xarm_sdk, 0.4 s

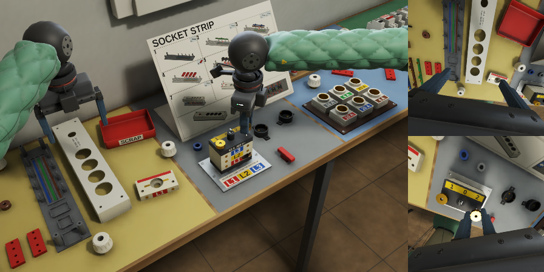R 763 -77 120, 0 0 -100, 67 -75 0, 22. L 870 305 200, 0 0 -100, 0 -100 0, 110. Camera 148 323 747, 68 -31 -67, -46 -89 -5
right.set_servo_cartesian([763.3, -76.6, 120.0, 179.9, 0.0, 41.8])
right.set_gripper_position(170)
left.set_servo_cartesian([869.7, 305.4, 200.2, -180.0, 0.1, 0.0])
left.set_gripper_position(850)

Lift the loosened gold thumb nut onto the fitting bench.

right.set_servo_cartesian([758.8, -88.1, 142.0, 179.8, 0.2, 30.7])
right.set_gripper_position(93)
left.set_servo_cartesian([869.2, 305.7, 200.6, -179.9, 0.0, 0.0])
